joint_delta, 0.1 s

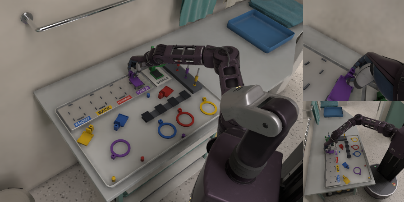R joints 79 80 -98 79 76 -28 46, 525 -495 814, 21 22 -95, 86 -51 8, 14, tips 13 22 104, 13 59 105, 5 37 54, -9 35 48, -18 35 44. Torso joints 565. Base. Camera 160 342 1684, 19 -63 -76, -93 -37 7

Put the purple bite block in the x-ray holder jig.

R491502498500500521501486t500507498i501493498m500500500r500500500l500500500 B500500500
